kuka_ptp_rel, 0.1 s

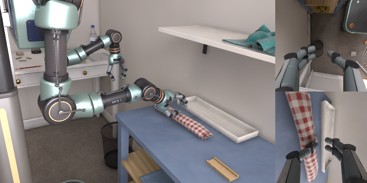R joints -12 0 107 4 -37 -5, 545 -226 64, 84 4 -54, 54 3 84, 18, tips 0 -17 144, 12 18 146, -12 18 146. L joints 8 0 105 -1 -107 0, 473 237 64, 11 0 -99, -99 0 -11, 30, tips 0 24 145, 12 -23 147, -12 -23 146. Torso joints 727. Base. Camera -103 -921 529, 48 78 -39, 86 -51 3

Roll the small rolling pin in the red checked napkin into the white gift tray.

R: PTP_REL {A1 2.52, A2 0.06, A3 -2.37, A4 -0.01, A5 -0.13, A6 0.08}
R: GRIP(20.4)
L: PTP_REL {A1 -0.04, A2 0.00, A3 0.08, A4 0.00, A5 -0.02, A6 0.00}
L: GRIP(30.5)
